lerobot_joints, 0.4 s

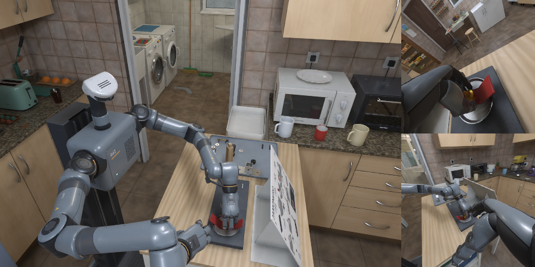R joints 65 78 -37 71 138 -98 -12, 544 -320 299, -49 42 -76, 66 75 -1, 96, tips 17 -13 122, 29 106 123, 6 107 125, -18 107 121. L joints 62 32 -55 88 72 -62 -7, 617 -51 55, 0 1 -100, -39 92 1, 28, tips 17 -25 123, 26 -69 124, 6 -69 125, -13 -41 66. Torso joints 663. Base. Camera 755 -775 1005, -27 78 -56, 95 33 0
{"right_j1.pos": 65.0, "right_j2.pos": 78.2, "right_j3.pos": -36.7, "right_j4.pos": 71.5, "right_j5.pos": 138.0, "right_j6.pos": -98.0, "right_j7.pos": -11.7, "right_grip.pos": 100, "right_thumb_x.pos": 16.9, "right_thumb_y.pos": -12.8, "right_thumb_z.pos": 121.9, "right_index_x.pos": 29.1, "right_index_y.pos": 106.0, "right_index_z.pos": 123.5, "right_middle_x.pos": 5.6, "right_middle_y.pos": 107.0, "right_middle_z.pos": 124.6, "right_ring_x.pos": -18.0, "right_ring_y.pos": 106.9, "right_ring_z.pos": 121.1, "left_j1.pos": 61.7, "left_j2.pos": 31.6, "left_j3.pos": -54.8, "left_j4.pos": 87.8, "left_j5.pos": 72.3, "left_j6.pos": -62.1, "left_j7.pos": -7.4, "left_grip.pos": 29, "left_thumb_x.pos": 16.9, "left_thumb_y.pos": -24.7, "left_thumb_z.pos": 123.2, "left_index_x.pos": 25.5, "left_index_y.pos": -68.7, "left_index_z.pos": 124.1, "left_middle_x.pos": 5.6, "left_middle_y.pos": -68.9, "left_middle_z.pos": 124.6, "left_ring_x.pos": -13.1, "left_ring_y.pos": -40.6, "left_ring_z.pos": 66.3, "t1.pos": 663.4, "forward.pos": 0.0, "left.pos": 0.0, "turn_left.pos": 0.0}

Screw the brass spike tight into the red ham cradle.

{"right_j1.pos": 65.1, "right_j2.pos": 78.1, "right_j3.pos": -36.7, "right_j4.pos": 71.4, "right_j5.pos": 137.9, "right_j6.pos": -98.0, "right_j7.pos": -11.7, "right_grip.pos": 100, "right_thumb_x.pos": 16.8, "right_thumb_y.pos": -12.7, "right_thumb_z.pos": 121.9, "right_index_x.pos": 29.1, "right_index_y.pos": 105.9, "right_index_z.pos": 123.5, "right_middle_x.pos": 5.6, "right_middle_y.pos": 107.0, "right_middle_z.pos": 124.6, "right_ring_x.pos": -18.0, "right_ring_y.pos": 106.8, "right_ring_z.pos": 121.1, "left_j1.pos": 61.7, "left_j2.pos": 32.6, "left_j3.pos": -56.2, "left_j4.pos": 89.6, "left_j5.pos": 69.6, "left_j6.pos": -60.5, "left_j7.pos": -1.8, "left_grip.pos": 18, "left_thumb_x.pos": 17.5, "left_thumb_y.pos": -32.4, "left_thumb_z.pos": 122.8, "left_index_x.pos": 25.4, "left_index_y.pos": -67.0, "left_index_z.pos": 124.2, "left_middle_x.pos": 5.6, "left_middle_y.pos": -62.8, "left_middle_z.pos": 124.6, "left_ring_x.pos": -13.2, "left_ring_y.pos": -40.6, "left_ring_z.pos": 65.5, "t1.pos": 663.4, "forward.pos": 0.0, "left.pos": 0.0, "turn_left.pos": 0.0}
